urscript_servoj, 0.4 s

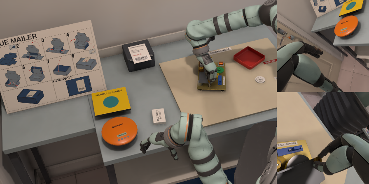R joints 43 67 -58 76 147 -110 -92, 375 -384 67, 0 1 -100, -74 67 0, 3, tips 14 28 104, 14 50 105, 5 37 53. L joints 18 -6 -19 131 43 -146 73, 392 102 193, 0 0 -100, -100 0 0, 81, tips 13 10 103, 18 -89 104, 3 -89 105. Torso joints 330. Base. Camera 83 775 1222, 33 -62 -71, -92 -40 -8
servoj([0.7482, 1.1728, -1.0093, 1.3310, 2.5580, -1.9155, -1.6055]) # right
rq_move(247) # right
set_thumb([0.014, 0.028, 0.104]) # right
set_index([0.014, 0.050, 0.105]) # right
set_middle([0.005, 0.037, 0.053]) # right
servoj([0.3200, -0.0968, -0.3340, 2.2885, 0.7443, -2.5455, 1.2784]) # left
rq_move(0) # left
set_thumb([0.013, 0.010, 0.103]) # left
set_index([0.018, -0.089, 0.104]) # left
set_middle([0.003, -0.089, 0.105]) # left
set_torso([0.330])
set_base([0.000, 0.000, 0.0000])

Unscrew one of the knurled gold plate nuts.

servoj([0.7410, 1.1767, -1.0049, 1.3404, 2.5461, -1.9007, -1.5883]) # right
rq_move(255) # right
set_thumb([0.014, 0.034, 0.102]) # right
set_index([0.015, 0.044, 0.103]) # right
set_middle([0.005, 0.038, 0.052]) # right
set_base([0.000, 0.000, -0.0002])
